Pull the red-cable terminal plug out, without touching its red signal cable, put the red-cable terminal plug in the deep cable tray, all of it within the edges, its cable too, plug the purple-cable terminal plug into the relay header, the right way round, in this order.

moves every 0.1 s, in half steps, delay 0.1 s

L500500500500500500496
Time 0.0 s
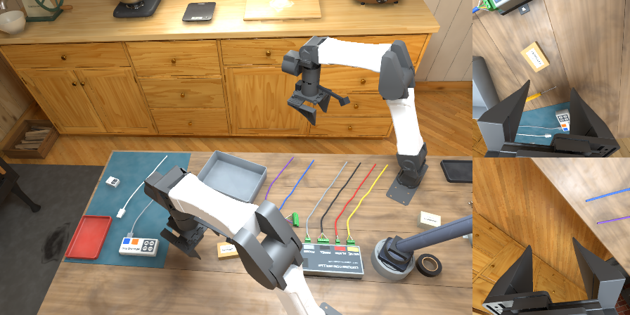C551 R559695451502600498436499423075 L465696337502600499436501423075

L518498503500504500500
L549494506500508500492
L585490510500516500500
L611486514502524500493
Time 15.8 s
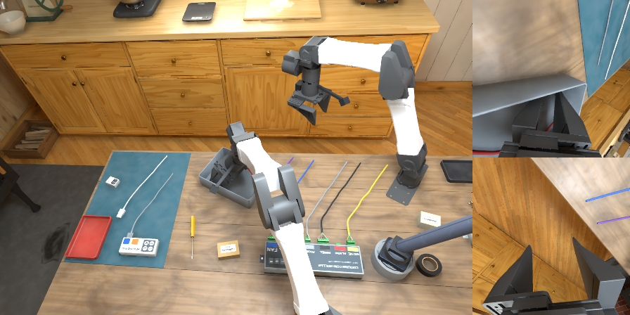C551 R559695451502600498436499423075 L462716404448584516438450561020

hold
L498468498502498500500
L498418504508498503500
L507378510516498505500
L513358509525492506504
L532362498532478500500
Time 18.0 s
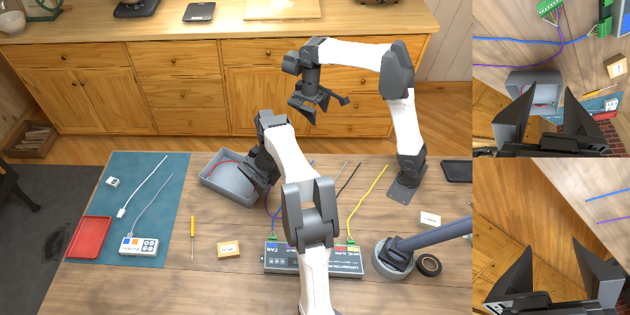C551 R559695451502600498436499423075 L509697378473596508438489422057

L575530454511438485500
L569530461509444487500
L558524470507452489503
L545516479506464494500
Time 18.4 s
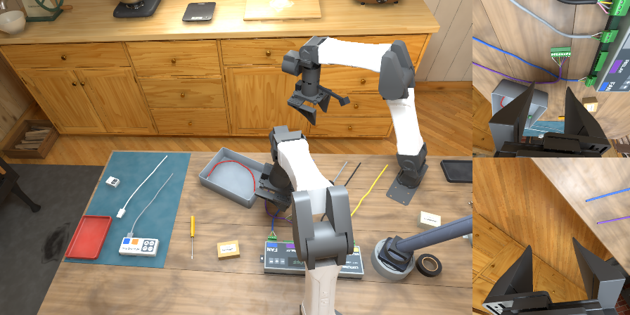C551 R559695451502600498436499423075 L522703370480598504471498404060

L533508484504474496500
L521502488504486498500
hold
L506498498502498498500
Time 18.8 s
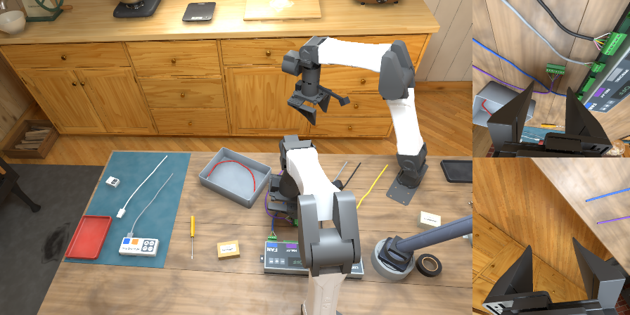C551 R559695451502600498436499423075 L527705367481598502486499401060

hold
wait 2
L502520496498498502497
L497542492496496506496
L495554488495496508500
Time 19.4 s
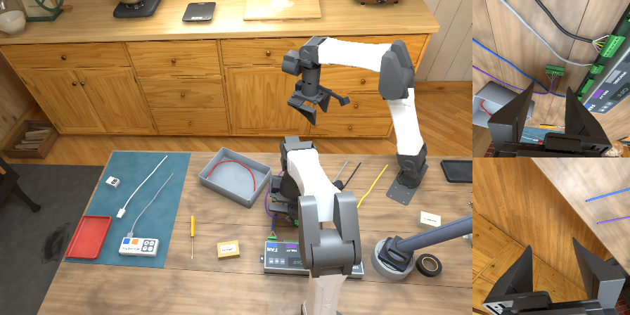C551 R559695451502600498436499423075 L527707367481598502487499401056

L497554490
L499550490496498504500
L499544492
L500538494
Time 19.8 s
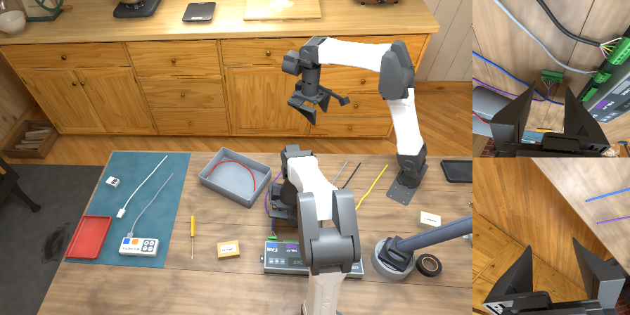C551 R559695451502600498436499423075 L526715366477597500489498401056

L502532496
L502524496
hold
hold
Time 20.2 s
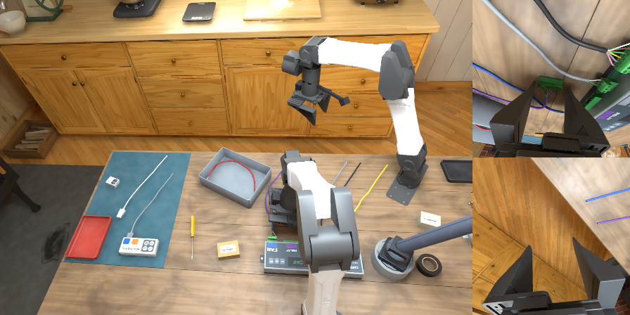C551 R559695451502600498436499423075 L526719366477597500489498401056

hold
hold
L502512498498500500496
L504512500498502500492
L506512500
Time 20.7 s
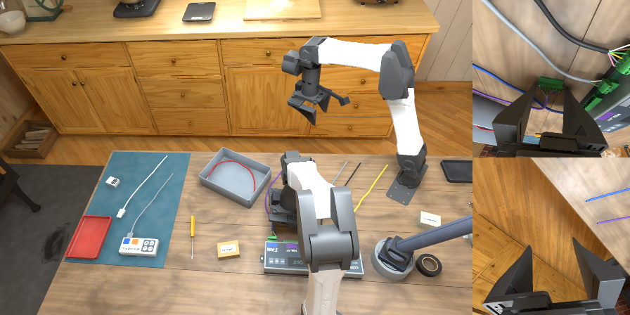C551 R559695451502600498436499423075 L526719366477597500489498401048

hold
hold
L502508500500500502460
L502508500500500502460
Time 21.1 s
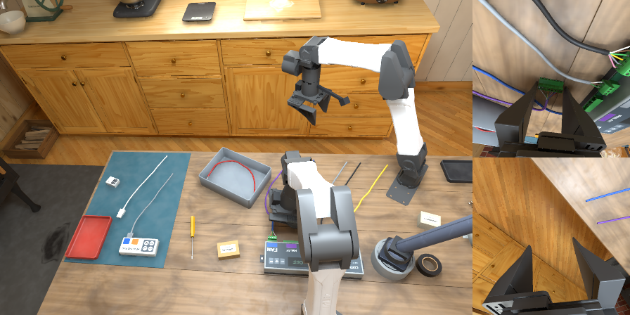C551 R559695451502600498436499423075 L526719366477597501488498401040

L502508498498500500490
L502508498498500500490
L504508498498500500490
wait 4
L496476504500504500500
L493448509502510498500
L494450506496530496500
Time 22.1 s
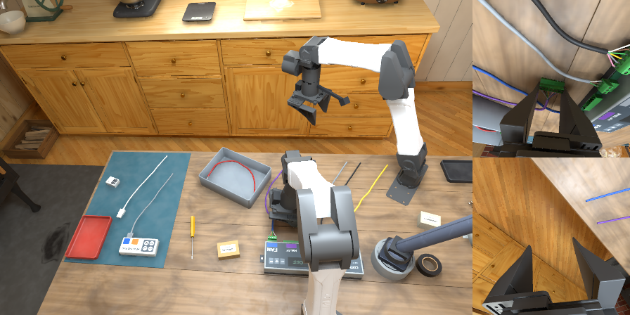C551 R559695451502600498436499423075 L526716366477597500486496401040

L494470500491548493500
L492488497487558491500
L492498495485562489500
L491502493485564489500
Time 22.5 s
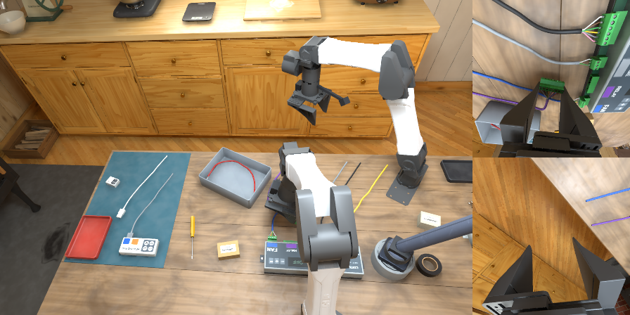C551 R559695451502600498436499423075 L525713365482598500453491412040

L493502490487564489500
L493502490487564489500
L495502492489564487500
L497502492491564487500
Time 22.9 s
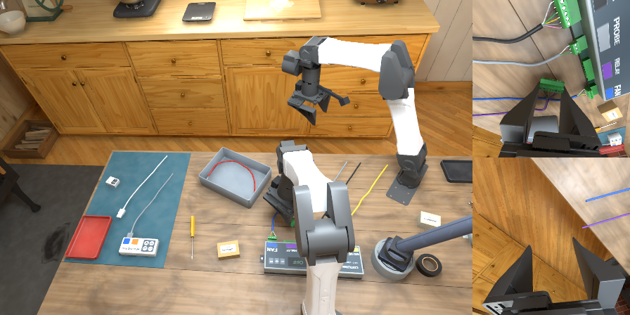C551 R559695451502600498436499423075 L524713363488599498420489441040

L497502490491566487500
L497506484489566487500
L496510478489566487500
L497504482493564486500
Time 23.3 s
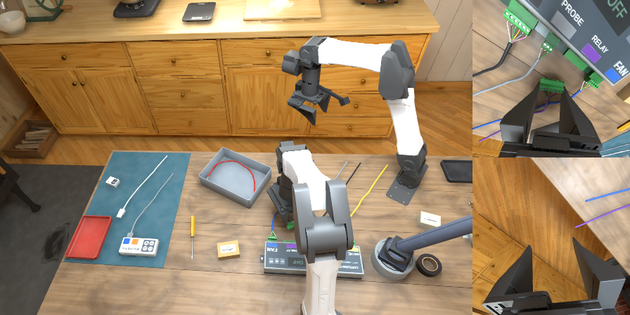C551 R559695451502600498436499423075 L523713360495600496402494480040

L499500482495562486500
L499502480499550488500
L496506474501534492500
L496506474
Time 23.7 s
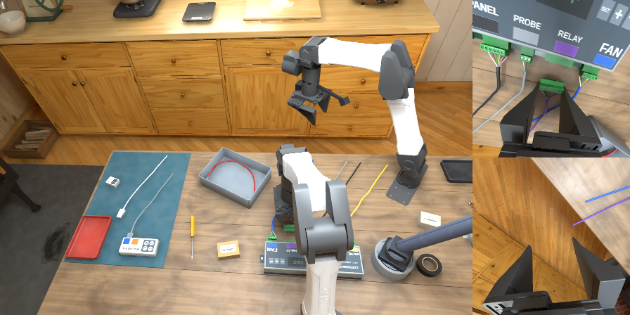C551 R559695451502600498436499423075 L522715357500600495401500511040

L498504478
L499502486
hold
L500498496
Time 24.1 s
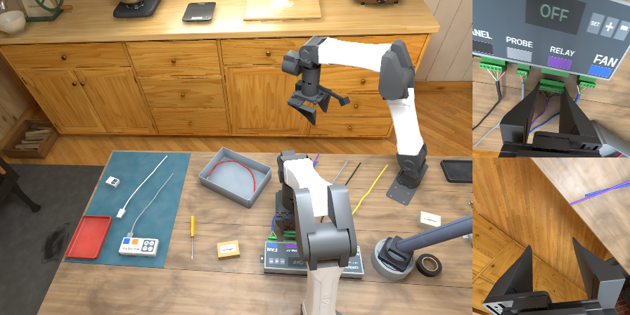C551 R559695451502600498436499423075 L522716354500600495401500514040

hold
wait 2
L500496494
L499496490
L499496486502502498500
